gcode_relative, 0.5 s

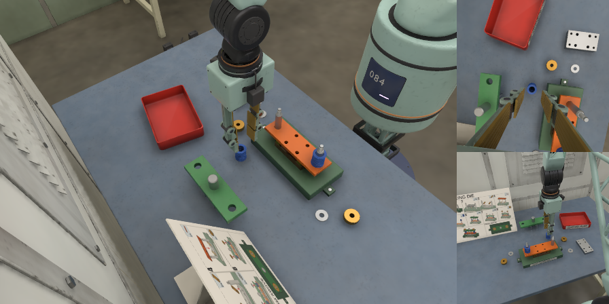R 608 -70 93, 1 0 -100, -100 1 -1, 49. Base. Camera 929 376 790, -31 -50 -81, -81 59 -6

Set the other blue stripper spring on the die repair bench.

G91 G1 X-45.9 Y70.7 Z66.7
